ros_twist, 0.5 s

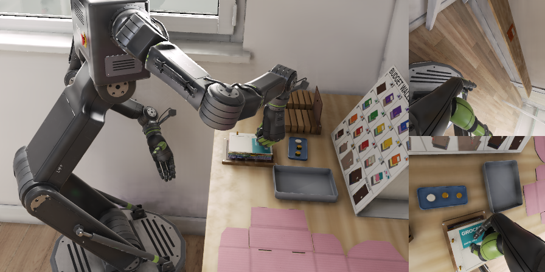R 380 -320 844, -21 64 -74, 7 -74 -67, 2, tips 15 35 124, 16 59 125, 6 44 74, -10 40 66, -22 39 59. L 175 -23 607, -40 -91 -8, -52 16 84, 96, tips 15 12 123, 21 -106 124, 4 -106 125, -13 -107 122, -28 -104 102. Base. Camera -338 -1427 1616, 37 78 -51, 91 -41 3

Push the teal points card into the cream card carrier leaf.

right_twist: {linear: {x: 0.002, y: 0.002, z: -0.012}, angular: {x: 0.00, y: 0.00, z: 0.00}}
right_gripper: {position: 0.003}
right_thumb: {thumb_x: 0.000, thumb_y: 0.000, thumb_z: 0.000}
right_index: {index_x: 0.000, index_y: 0.006, index_z: 0.001}
right_middle: {middle_x: 0.000, middle_y: 0.000, middle_z: 0.000}
right_ring: {ring_x: 0.000, ring_y: 0.000, ring_z: 0.000}
right_little: {little_x: 0.000, little_y: 0.000, little_z: 0.000}
left_twist: {linear: {x: 0.000, y: 0.000, z: 0.000}, angular: {x: 0.00, y: 0.00, z: 0.00}}
left_gripper: {position: 0.096}
left_thumb: {thumb_x: 0.000, thumb_y: 0.000, thumb_z: 0.000}
left_index: {index_x: 0.000, index_y: 0.000, index_z: 0.000}
left_middle: {middle_x: 0.000, middle_y: 0.000, middle_z: 0.000}
left_ring: {ring_x: 0.000, ring_y: 0.000, ring_z: 0.000}
left_little: {little_x: 0.000, little_y: 0.000, little_z: 0.000}
cmd_vel: {linear: {x: 0.000, y: 0.000}, angular: {z: 0.000}}
